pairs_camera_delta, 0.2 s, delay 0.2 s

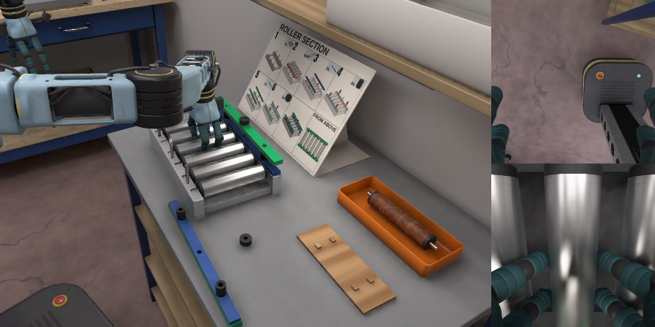R -104 -54 1128, 1 80 60, -45 -53 72, 36, tips 19 -26 130, 19 26 131, -19 26 131, -19 -26 130. L -613 -286 1216, 0 81 59, 71 42 -57, 112, tips 19 66 131, 19 -66 131, -19 -66 131, -19 66 131. Base. Camera 1482, 0 -81 -59

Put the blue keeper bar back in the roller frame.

R: position x=+0 y=-51 z=-41 rotation rx=-2.0 ry=-9.6 rz=-3.7 grip=+2 thumb thumb_x=+0 thumb_y=-1 thumb_z=+0 index index_x=+0 index_y=+1 index_z=+0 middle middle_x=+0 middle_y=+2 middle_z=+0 ring ring_x=+0 ring_y=-1 ring_z=+0 | L: position x=+0 y=+0 z=+0 | base forward=+0 left=+0 turn_left=+0.0
